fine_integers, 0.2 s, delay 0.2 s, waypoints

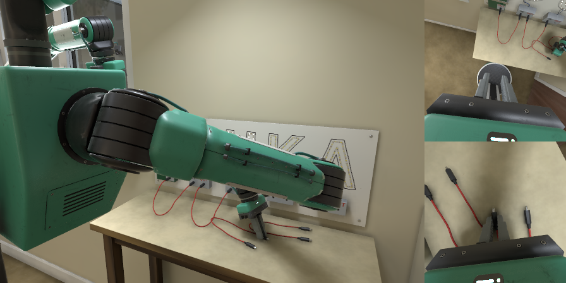R 566 -290 16, -7 -41 -91, -99 16 0, 11. L 337 132 464, 20 4 -98, 15 -99 -1, 26. Camera -210 -586 532, 82 52 -23, 54 -84 0
56573,-29001,1581,18073,-21184,3944,1068,33692,13216,46372,-30925,-2388,-3166,2574

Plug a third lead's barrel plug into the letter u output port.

56863,-28173,6227,19579,-20039,4262,0,33693,13156,46354,-30922,-2388,-3170,2574
